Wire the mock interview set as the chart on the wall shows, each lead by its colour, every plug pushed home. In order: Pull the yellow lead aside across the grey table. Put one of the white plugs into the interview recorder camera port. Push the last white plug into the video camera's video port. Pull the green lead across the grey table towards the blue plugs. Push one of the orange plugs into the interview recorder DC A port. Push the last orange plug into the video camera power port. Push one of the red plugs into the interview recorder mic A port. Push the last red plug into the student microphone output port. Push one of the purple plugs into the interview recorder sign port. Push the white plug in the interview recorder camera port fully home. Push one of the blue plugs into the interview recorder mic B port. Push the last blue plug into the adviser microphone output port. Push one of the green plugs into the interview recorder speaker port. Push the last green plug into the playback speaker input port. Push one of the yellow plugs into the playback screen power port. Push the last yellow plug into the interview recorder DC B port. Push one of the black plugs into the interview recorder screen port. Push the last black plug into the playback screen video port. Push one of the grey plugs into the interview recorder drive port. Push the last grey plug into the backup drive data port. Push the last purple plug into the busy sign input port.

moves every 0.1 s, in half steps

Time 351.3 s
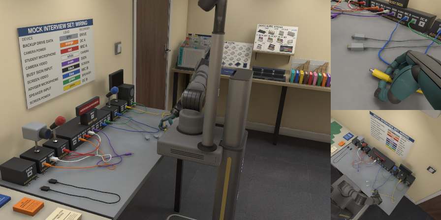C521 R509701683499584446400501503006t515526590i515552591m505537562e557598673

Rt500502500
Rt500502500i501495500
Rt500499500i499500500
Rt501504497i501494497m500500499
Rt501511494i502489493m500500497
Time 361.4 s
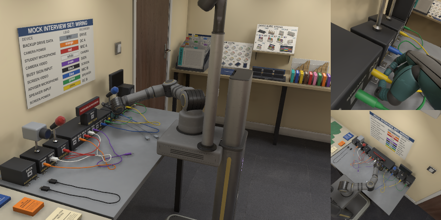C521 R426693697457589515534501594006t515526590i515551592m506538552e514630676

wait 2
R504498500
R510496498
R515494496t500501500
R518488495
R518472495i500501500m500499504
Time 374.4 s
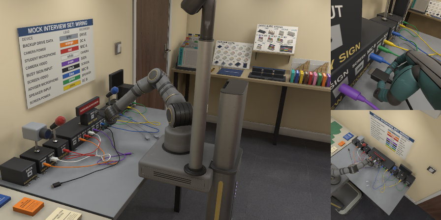C521 R420692665452586517534500594008t516524591i515552592m506538553e496603622

Rt501514493i503485492
Rt500510495i502489494m500500499
Rt500508496i502491495
hold
hold
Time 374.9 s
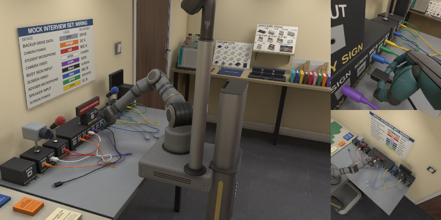C521 R420692665452586518534500594008t516524591i516552592m506538552e495604622

hold
hold
hold
R499500497
hold
hold
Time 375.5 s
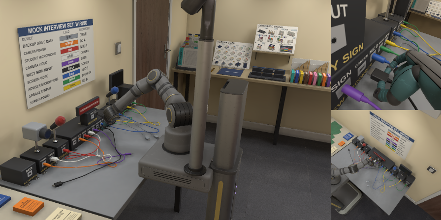C521 R420692665452586518534500594008t516524591i516552592m506538552e495604622

hold
R496500505502498501500
R490500507504496500500
R486500507504496500500
R485498504504496500500
R487498505
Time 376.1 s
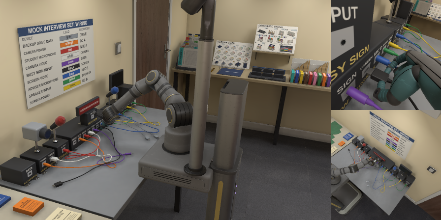C521 R417692666451585519532497595008t516524591i516552592m506538552e494605622

R489498504
R491500505
R492500503
hold
Rt501510496i501489494m500500501
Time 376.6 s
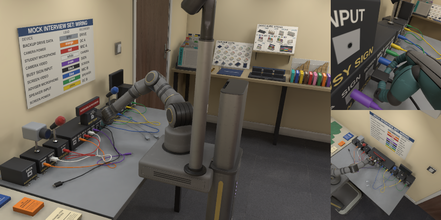C521 R416692666451585519531497595008t515524591i516552592m506538552e493606621

Rt501512495i501487493
Rt502514494i502485492
Rt502516492i503484490
R497500501t502518490i504482488
R493500501
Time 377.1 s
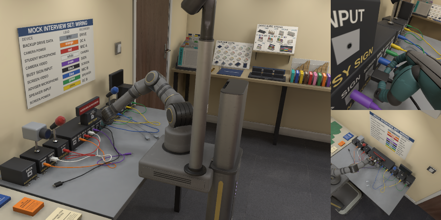C521 R416692667451585519531497595008t514524591i516552592m506538553e493606621

R491500500
Rt503518491
hold
R491500500
R488500501
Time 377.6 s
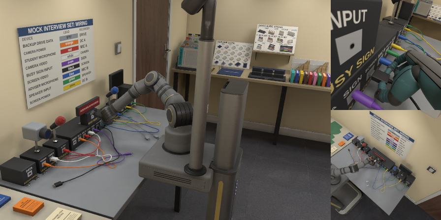C521 R415692667451585519531497595008t514524591i515552592m506538553e492606621

R486500502
R486500502
R484500502
R482500501
R479500502
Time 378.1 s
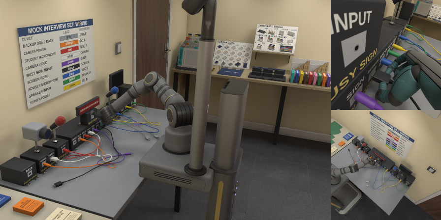C521 R414693667451585519532497595008t512524591i515552592m506538553e491607621

R479500502
R479498502
R479498502
hold
hold
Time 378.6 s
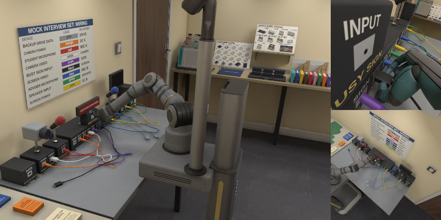C521 R412692667451585519532497595008t513524591i515552592m506538553e490608621

hold
hold
R497500497
R502500495t506518490
R504500495
R502500495
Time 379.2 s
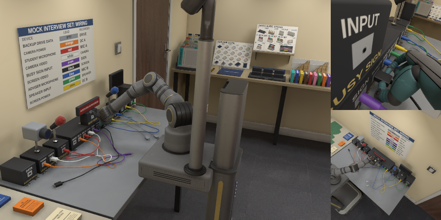C521 R413693667451585519531497595008t515524591i515552592m506538553e491607621

hold
hold
hold
Rt501510496i501490495
Rt499500500i500499500
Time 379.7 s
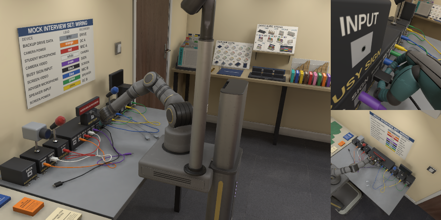C521 R413693667451585519531497595008t515524591i515552592m506538553e491607621

Rt500499500i500501500
R501500498t500498500i500502500
Rt500497500
hold
hold
